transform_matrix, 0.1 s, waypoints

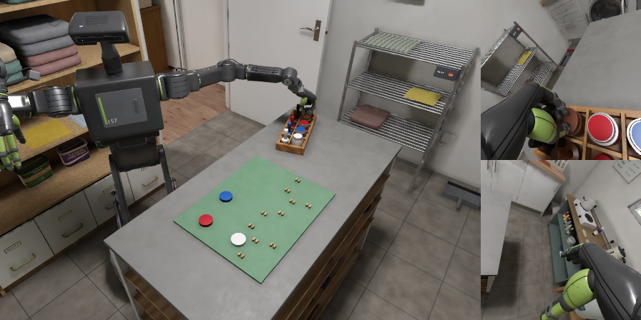R 410 -270 381, 0 0 -100, 100 0 0, 96, tips 15 -12 123, 21 106 124, 4 106 125, -13 107 122, -28 104 102. L 54 834 92, 1 1 -100, -7 -100 -1, 9, tips 15 -33 125, 24 -58 125, 6 -56 125, -10 -41 66, -22 -40 59. Base. Camera 1272 53 908, -74 26 -62, 34 94 0
right matrix: 0.000 1.000 -0.002 0.410 1.000 0.000 0.000 -0.270 0.000 -0.002 -1.000 0.381; gripper: 0.096; thumb: 0.015 -0.012 0.123; index: 0.021 0.106 0.124; middle: 0.004 0.106 0.125; ring: -0.013 0.107 0.122; little: -0.028 0.104 0.102
left matrix: 0.998 -0.067 0.006 0.054 -0.067 -0.998 0.005 0.834 0.006 -0.006 -1.000 0.092; gripper: 0.009; thumb: 0.015 -0.033 0.125; index: 0.024 -0.058 0.125; middle: 0.006 -0.056 0.125; ring: -0.010 -0.041 0.066; little: -0.022 -0.040 0.059
base: 0.000 0.000 0.000

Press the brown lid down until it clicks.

right matrix: 0.000 1.000 -0.002 0.409 1.000 0.000 0.001 -0.272 0.001 -0.002 -1.000 0.381
left matrix: 0.998 -0.067 0.005 0.054 -0.067 -0.998 0.004 0.832 0.005 -0.005 -1.000 0.081; gripper: 0.001; thumb: 0.015 -0.038 0.125; index: 0.024 -0.054 0.125; middle: 0.006 -0.051 0.125; ring: -0.010 -0.041 0.065; little: -0.021 -0.040 0.060
